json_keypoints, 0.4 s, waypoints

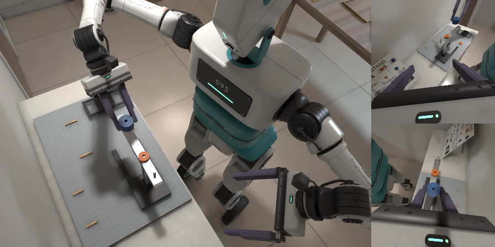R 395 -145 328, 9 59 -81, 99 -15 0, 43. L 363 247 379, 37 -64 -67, -84 -54 5, 128. Base. Camera 642 301 1095, -41 -35 -84, -72 70 6
{"right": {"points": [384.7, -215.7, 424.8, 364.2, -140.9, 328.1, 426.1, -150.1, 328.1]}, "left": {"points": [317.9, 324.0, 459.7, 300.4, 207.1, 382.9, 424.7, 287.1, 375.4]}, "base": [0.0, 0.0, 0.000]}

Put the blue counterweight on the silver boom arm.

{"right": {"points": [420.5, -57.7, 422.0, 402.3, 15.9, 325.7, 452.3, 11.3, 325.9]}, "left": {"points": [317.8, 324.4, 459.6, 300.2, 207.4, 383.0, 424.5, 287.3, 375.3]}}
